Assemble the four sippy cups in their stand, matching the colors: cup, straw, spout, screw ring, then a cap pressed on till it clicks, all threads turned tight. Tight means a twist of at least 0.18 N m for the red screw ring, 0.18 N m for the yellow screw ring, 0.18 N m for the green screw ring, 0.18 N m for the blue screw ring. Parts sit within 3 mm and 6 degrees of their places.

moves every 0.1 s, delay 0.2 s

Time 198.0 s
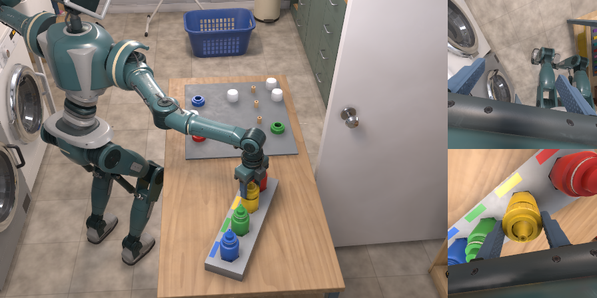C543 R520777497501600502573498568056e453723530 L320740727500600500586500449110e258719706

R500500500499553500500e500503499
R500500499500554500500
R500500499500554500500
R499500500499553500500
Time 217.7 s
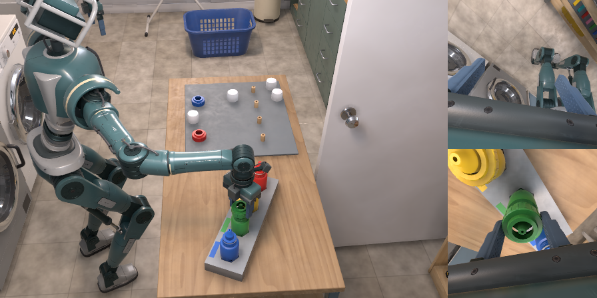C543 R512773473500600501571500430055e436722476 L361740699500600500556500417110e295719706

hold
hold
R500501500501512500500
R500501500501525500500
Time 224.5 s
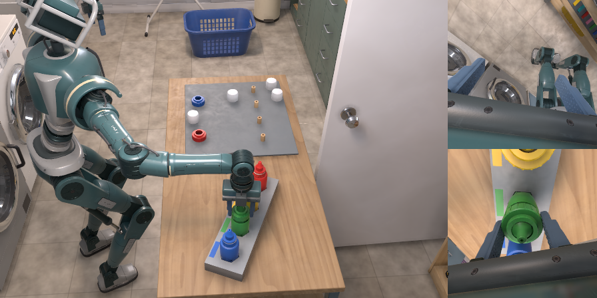C543 R512776473501600501598499482056e436722476 L361740699500600500556500417110e295719706

R500500500500555499500
R500501501500555499500
R500501501500555499500
R500501500500555499500
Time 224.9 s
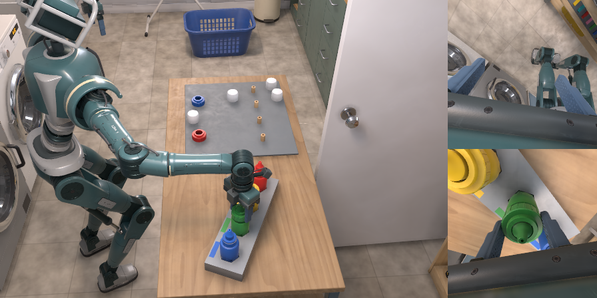C543 R511776473501600501557500418056e436722476 L361740699500600500556500417110e295719706

R501501500500555499500
R501501500500555499500e501504500 Le500499500
R501501500500555499500
R500501500500555499500
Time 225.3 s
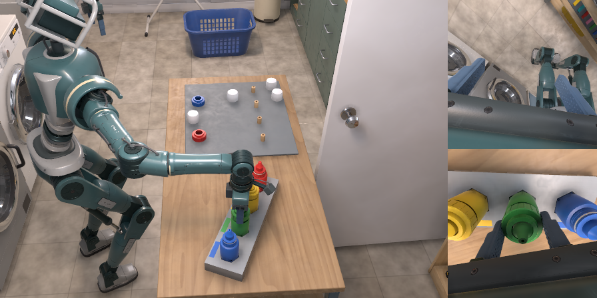C543 R511777473501600501480501402056e436721476 L361740699500600500556500417110e295719706

R500501500500555499500
R501501500500555499500
R501501500500555499500
R500501500500555499500
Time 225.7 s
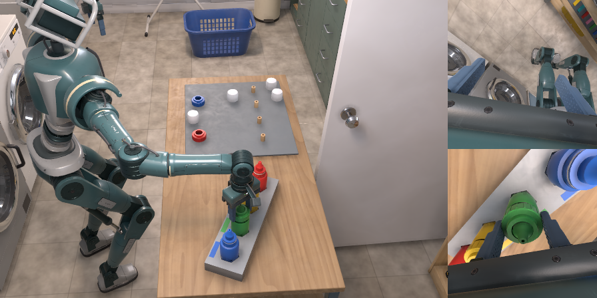C543 R511777473501600501416501446056e436722476 L361740699500600500556500417110e295719706

R500501500500555499500
R501501500500555499500
R501501500499555500500
R501501500499555500500
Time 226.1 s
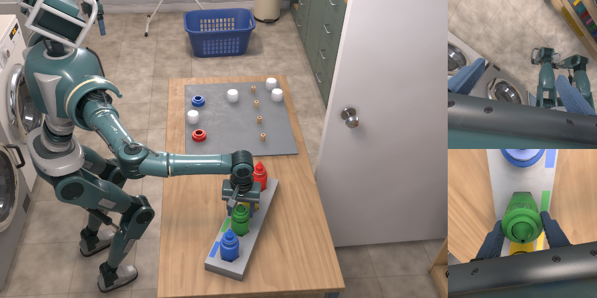C543 R511777474501600502403501523056e436722476 L361740699500600500556500417110e295719706

R500501500500553499500
R500501500500545499500
R500501500500532499511
R500501500500510500500
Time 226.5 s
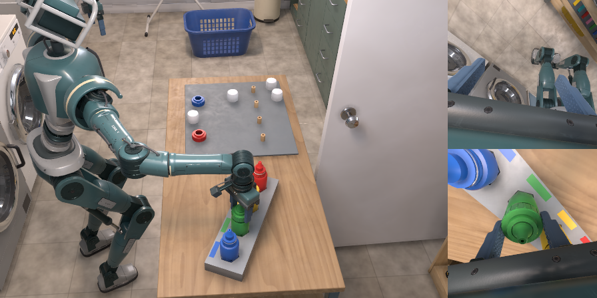C543 R512777474501600501446499584056e436722476 L361740699500600500556500417110e295719706

R500500500500487500500
R500499500500466500500
R500500500500452501500
R500500499500445501500e501504500 Le500499500
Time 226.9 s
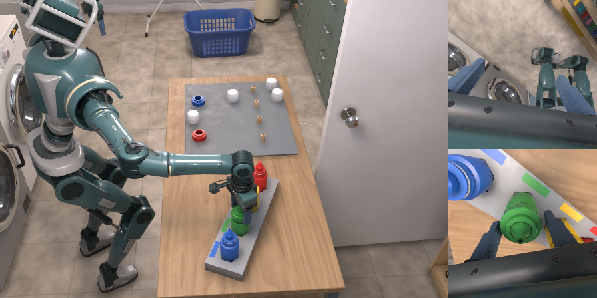C543 R512777474501600501449499586067e436721476 L361740699500600500556500417110e295719706

R500500500500444501500
R500500500500444500500
R500500500500443501500
R500500500500443501500
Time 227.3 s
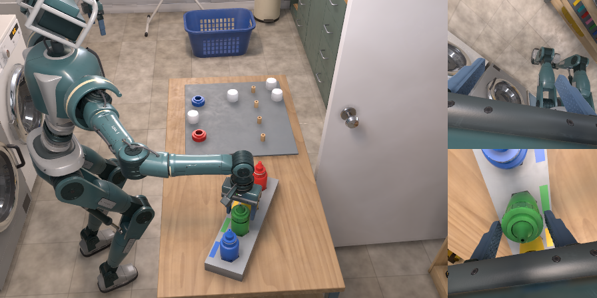C543 R512777474501600501403500525067e436722476 L361740699500600500556500417110e295719705

R500500500500444501500
R500500500500444500500
R500500500500444500500
R500500500500444501500
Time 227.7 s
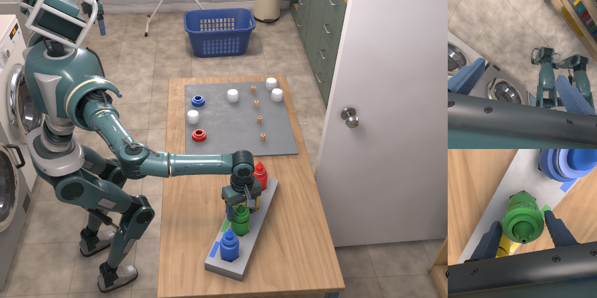C543 R512777473501600501416501446067e436722476 L361740699500600500556500417110e295719705

R500500500500444501500
R500500500501443501500
R500500500501443501500
R500500500500444500500
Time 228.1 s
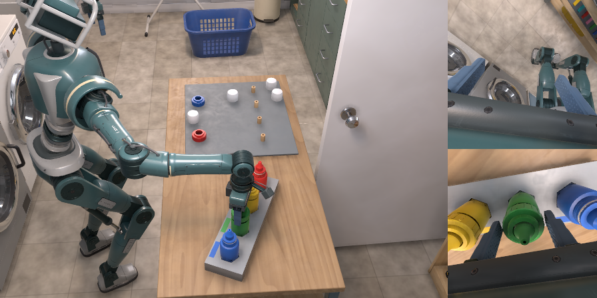C543 R512777474501600501482501402067e436722476 L361740699500600500556500417110e295719705

R500500500500444500500
R500500500500444500500
R500500500500444501500
R500500500500444501500
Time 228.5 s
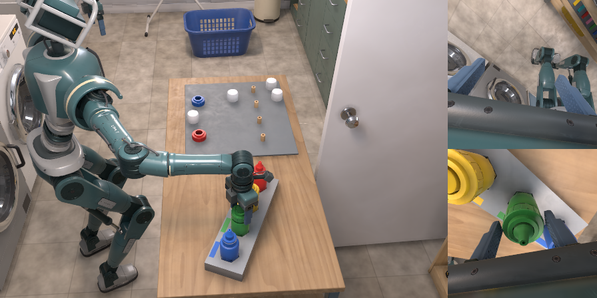C543 R511777473501600501560500420067e436721476 L361740699500600500556500417110e295719705

R500500500500444501500
R500500500500443501500
R500500500500443501500
R500500500500444500500
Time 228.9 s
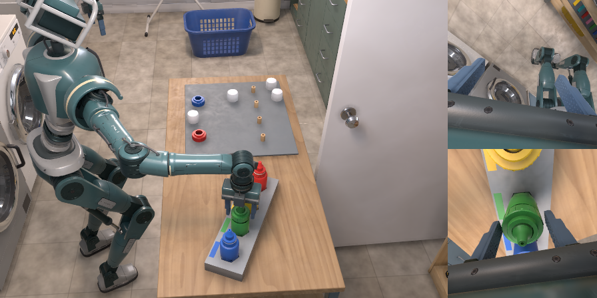C543 R511777474501600501599499489067e436721476 L361740699500600500556500417110e295719705

R500500500501444500500
R500500500500444501500
R500500500500446501500
R500500500500457501500
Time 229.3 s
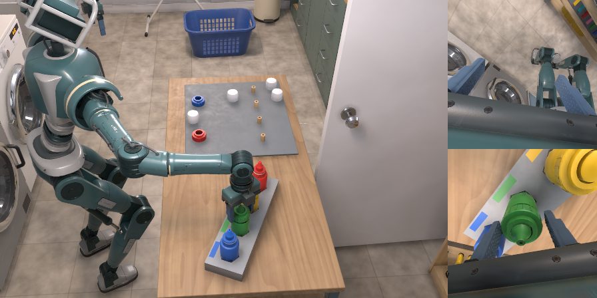C543 R511777473501600501576498565067e436721476 L361740699500600500556500417110e295719705

R500500500500471500500
R500500500500485500500
R500500500
hold
